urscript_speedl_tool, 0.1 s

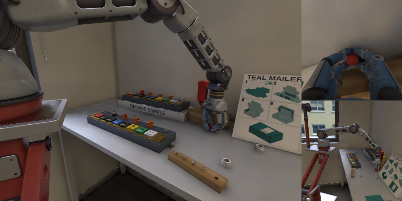R 292 304 640, 0 100 1, -54 -1 84, 6, tips 19 -10 147, 18 12 147, -18 13 147, -18 -11 147. Camera 324, 0 25 97, 100 1 0

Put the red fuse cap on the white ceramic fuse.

speedl(in_tool([0.000, 0.000, 0.000, 0.00, 0.00, 0.00]), a=5)
rq_move(255)
set_thumb([0.001, 0.066, -0.016])
set_index([0.000, -0.066, -0.017])
set_middle([0.000, -0.073, -0.017])
set_ring([0.000, 0.006, -0.018])
